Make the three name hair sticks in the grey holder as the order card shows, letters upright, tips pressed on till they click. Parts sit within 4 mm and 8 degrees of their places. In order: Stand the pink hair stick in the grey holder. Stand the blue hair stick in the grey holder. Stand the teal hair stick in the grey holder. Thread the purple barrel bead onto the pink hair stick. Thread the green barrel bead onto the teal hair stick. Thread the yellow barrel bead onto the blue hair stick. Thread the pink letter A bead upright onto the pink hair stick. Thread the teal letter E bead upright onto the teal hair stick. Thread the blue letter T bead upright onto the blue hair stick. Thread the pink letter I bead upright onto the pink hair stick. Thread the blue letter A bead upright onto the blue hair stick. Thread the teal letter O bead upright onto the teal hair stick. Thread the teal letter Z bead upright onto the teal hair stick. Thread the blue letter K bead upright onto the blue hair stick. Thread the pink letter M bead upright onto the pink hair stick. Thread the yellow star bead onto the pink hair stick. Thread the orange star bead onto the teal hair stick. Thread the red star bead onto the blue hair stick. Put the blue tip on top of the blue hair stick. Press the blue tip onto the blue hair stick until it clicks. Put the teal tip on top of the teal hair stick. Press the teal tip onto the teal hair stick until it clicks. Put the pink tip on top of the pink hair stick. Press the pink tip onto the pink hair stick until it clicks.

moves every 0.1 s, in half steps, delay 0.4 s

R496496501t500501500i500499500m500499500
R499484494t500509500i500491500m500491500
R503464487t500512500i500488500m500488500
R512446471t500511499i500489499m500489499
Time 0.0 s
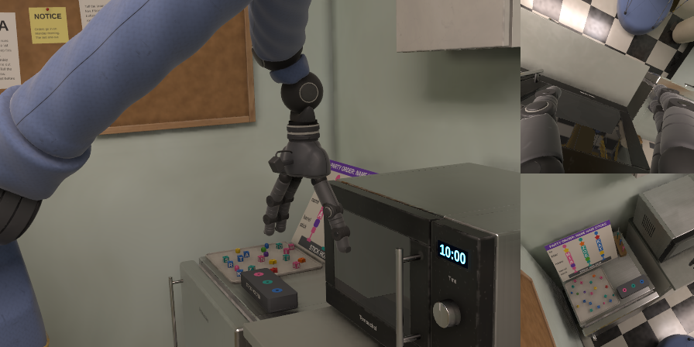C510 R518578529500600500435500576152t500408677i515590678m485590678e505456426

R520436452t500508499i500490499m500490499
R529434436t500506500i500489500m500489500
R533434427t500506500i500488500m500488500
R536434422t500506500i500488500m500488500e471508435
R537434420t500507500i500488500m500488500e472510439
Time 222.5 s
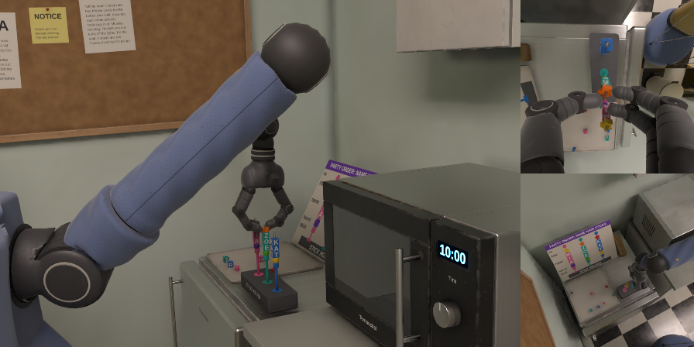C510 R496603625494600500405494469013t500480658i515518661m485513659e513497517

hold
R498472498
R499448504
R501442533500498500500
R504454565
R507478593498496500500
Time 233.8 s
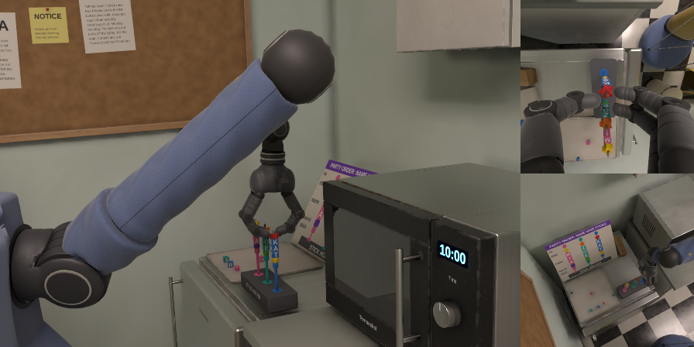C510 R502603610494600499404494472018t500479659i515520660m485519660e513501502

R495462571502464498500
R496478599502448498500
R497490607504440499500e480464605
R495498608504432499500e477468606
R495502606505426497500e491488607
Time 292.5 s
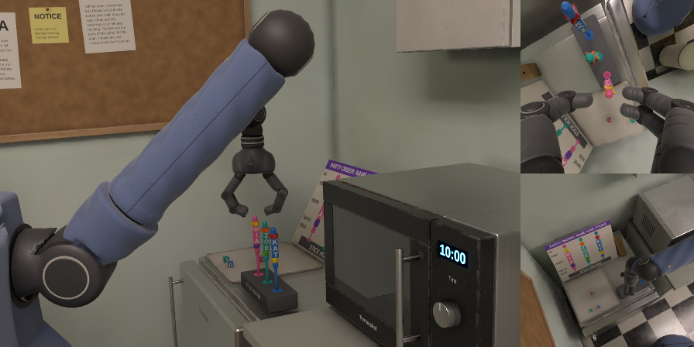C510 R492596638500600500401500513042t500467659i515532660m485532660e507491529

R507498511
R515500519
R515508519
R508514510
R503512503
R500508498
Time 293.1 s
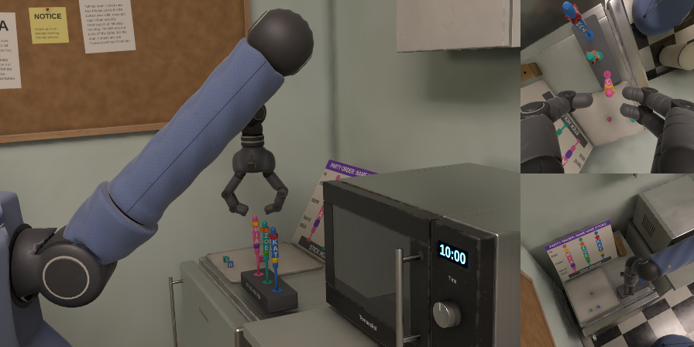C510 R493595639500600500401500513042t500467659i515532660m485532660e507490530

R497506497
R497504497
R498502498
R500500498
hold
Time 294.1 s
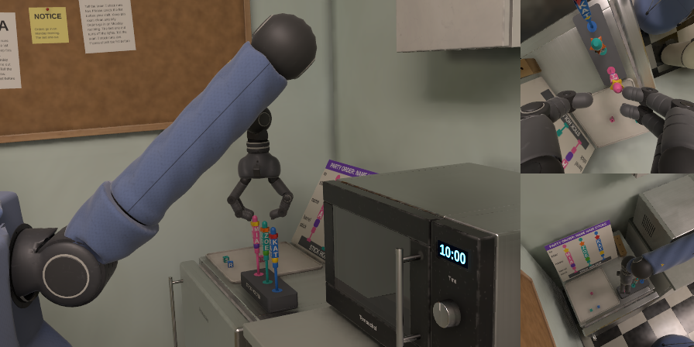C510 R496600642500600500401500513042t500467659i515532660m485532660e509492534

R499496496
R500496498
R500498498
hold
hold
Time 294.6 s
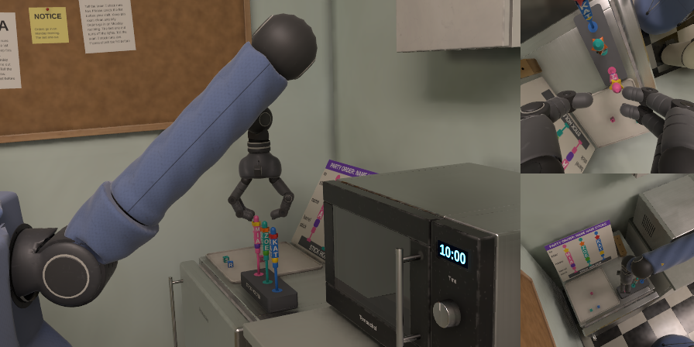C510 R496600642500600500401500513042t500467659i515532660m485532660e509492533

hold
R496496499
R494496499
R494492499
R494486499
R496482499
R498480498
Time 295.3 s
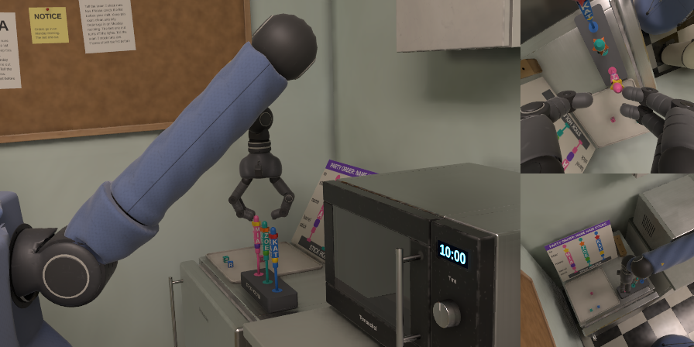C510 R496600642500600500401500513042t500467659i515532660m485532660e509492533

R498480498
R498484498
R498488498
hold
hold
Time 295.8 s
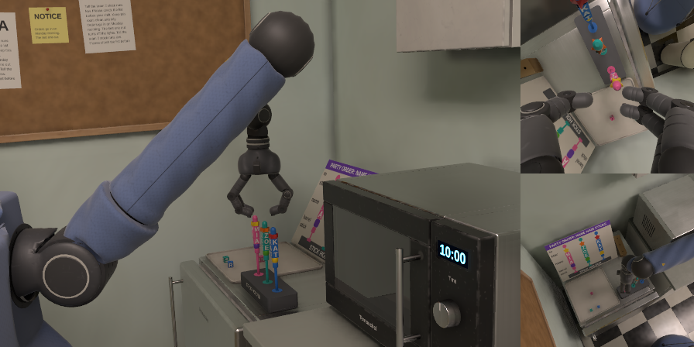C510 R496598643500600500401500513042t500467659i515532660m485532660e508491533

R497496497
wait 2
R496508499
R494518501
R496518501
R498512498
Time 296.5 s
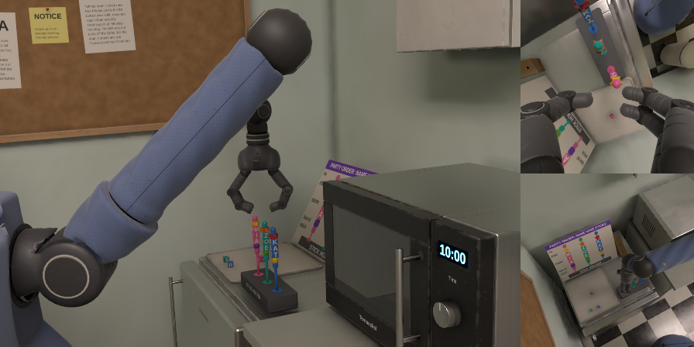C510 R496595642500600500401500513042t500467659i515532660m485532660e507490533

R497506497
R497504497
hold
R500498498
hold
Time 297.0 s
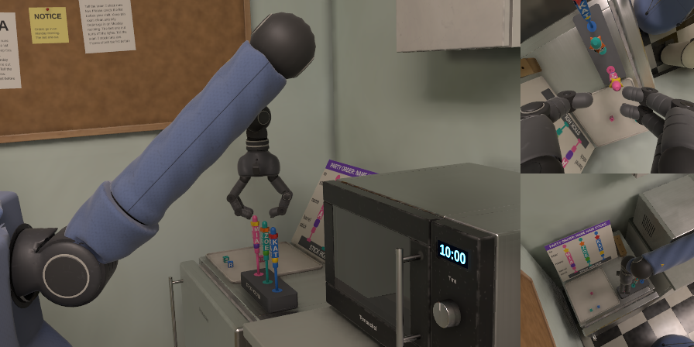C510 R495599643500600500401500513042t500467659i515532660m485532660e508492534

R502496498
hold
R499498496
R499498496
hold
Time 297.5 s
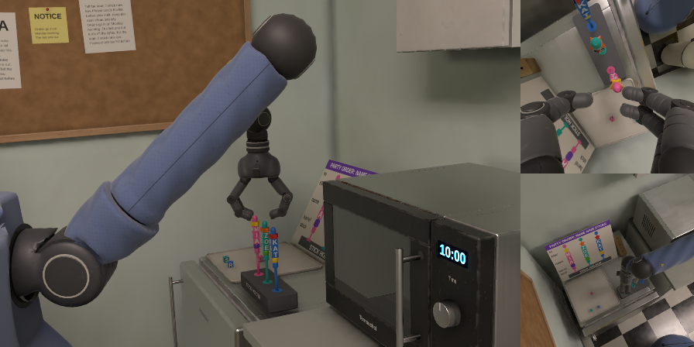C510 R495600643500600500401500513042t500467659i515532660m485532660e509492534

R502496498
hold
hold
hold
hold
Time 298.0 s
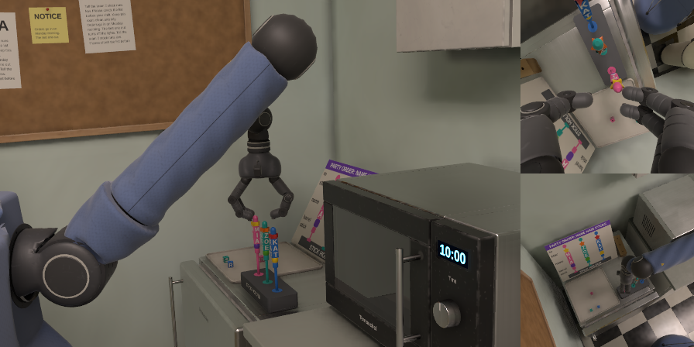C510 R496600642500600500401500513042t500467659i515532660m485532660e509492534

hold
hold
hold
hold
R494496499
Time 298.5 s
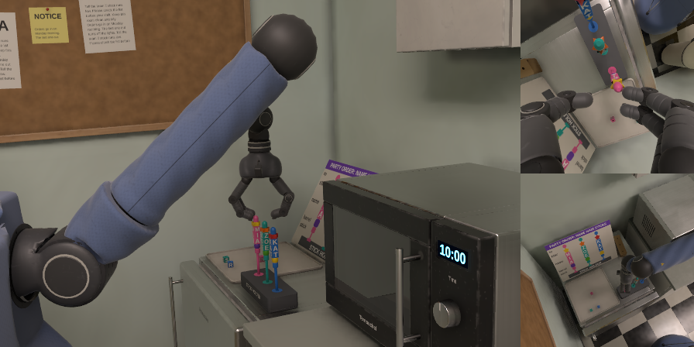C510 R496600642500600500401500513042t500467659i515532660m485532660e509492533

R492492500
R494488499
R496482499
R498480498
R498480498
R498484498
R498488498
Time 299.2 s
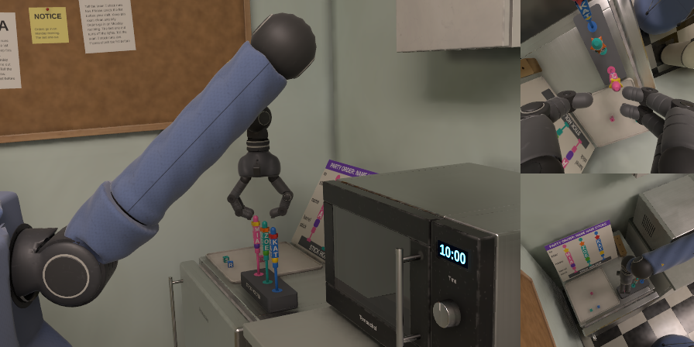C510 R496599643500600500401500513042t500467659i515532660m485532660e508492534

R497492497
hold
R498496498
hold
hold
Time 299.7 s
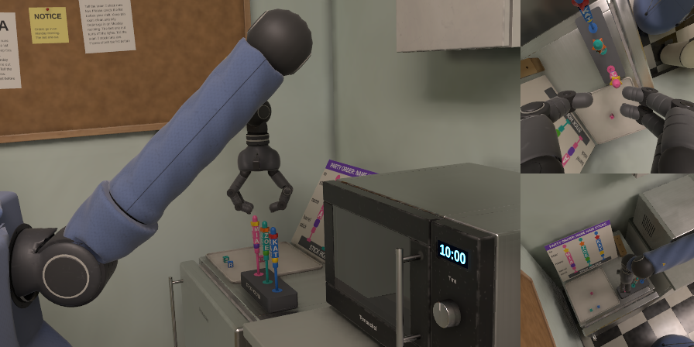C510 R496595643500600500401500513042t500467659i515532660m485532660e507490533

R496508499
R496518499
R498518498
R498512498
R497506497
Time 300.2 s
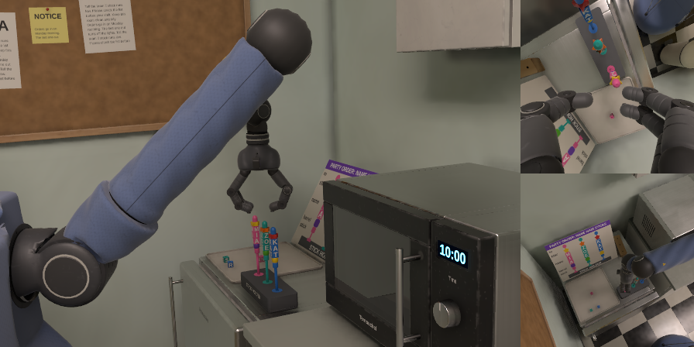C510 R496595643500600500401500513042t500467659i515532660m485532660e507490533

R497502497
R500500498
hold
R500498498
R499496496
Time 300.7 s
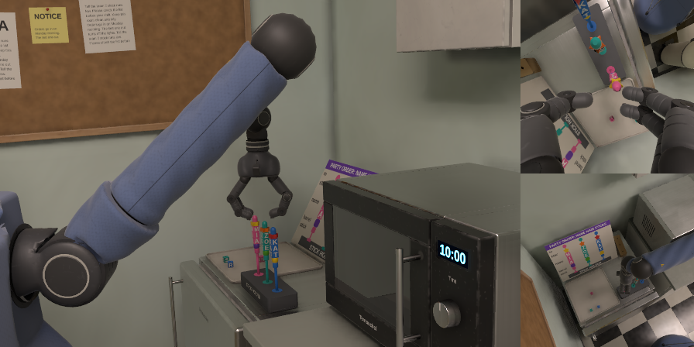C510 R495599643500600500401500513042t500467659i515532660m485532660e508492534

R501496496
hold
hold
R499498496
R501498496
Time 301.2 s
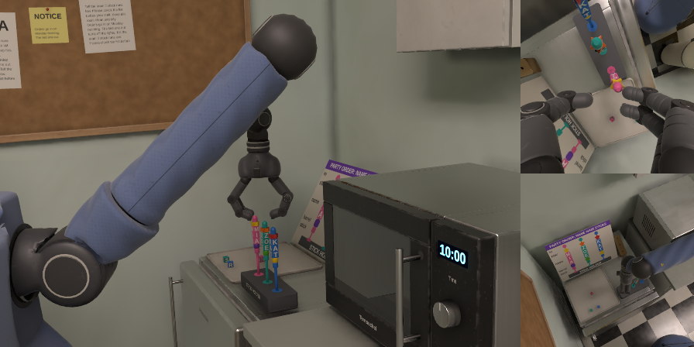C510 R496600643500600500401500513042t500467659i515532660m485532660e509492534

hold
R500496498
hold
hold
hold
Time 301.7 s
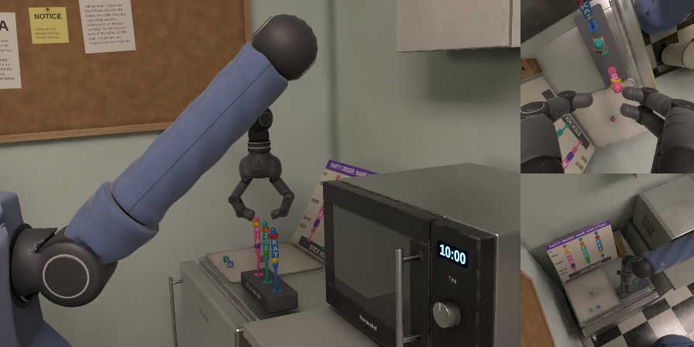C510 R496600642500600500401500513042t500467659i515532660m485532660e509493533

R496496499
R494496499
R494492499
R494488499
R496482499
R496480499
R498480498
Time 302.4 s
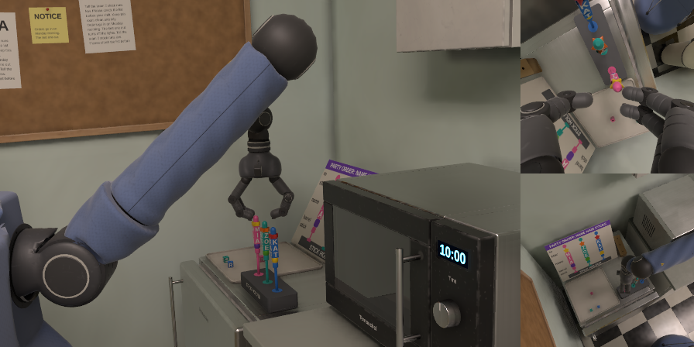C510 R496600643500600500401500513042t500467659i515532660m485532660e509492534

R498484498
R498488498
R498492498
hold
hold
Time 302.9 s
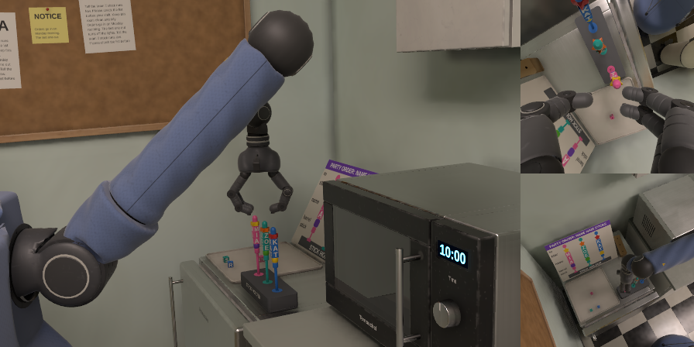C510 R496596643500600500401500513042t500467659i515532660m485532660e507491533

R491496486500498500500t500506500i500496500m500496500
R486498474i500495500m500495500
R483498469500498500500t500505500i500495500
R485500471500498500500t500503500i500495500m500495500
R487508478
